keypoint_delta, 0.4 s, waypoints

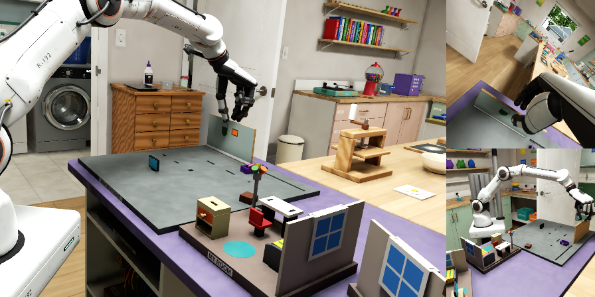R 49 225 1251, 4 100 3, 79 -5 61, 21, tips 21 45 177, 33 88 178, 9 88 178, -14 57 94, -31 55 84. Base. Camera 378, 2 26 96, 100 -10 0

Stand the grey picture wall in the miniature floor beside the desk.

R500524499497501498504500504t500499499i500500500m500500500r500500500l500500500 B500500500
